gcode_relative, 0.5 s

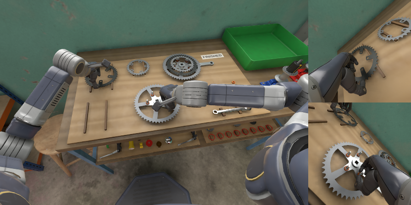R 426 -111 25, 0 0 -100, 97 26 0, 4, tips 18 33 107, 18 59 108, 7 45 67, -9 41 59, -22 40 54. L 604 182 34, 0 0 -100, -100 1 0, 35, tips 15 -12 111, 15 -82 112, 6 -44 74, -10 -41 66, -21 -39 60. Base. Camera 104 -11 541, 55 -8 -83, -15 -99 0

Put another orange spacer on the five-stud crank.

T1 G91 G1 X0.0 Y0.0 Z-1.6 A0.0 B0.1 C-0.5 S0.1
T2 G91 G1 X0.0 Y0.0 Z0.0 A0.0 B0.0 C0.0 S35.2
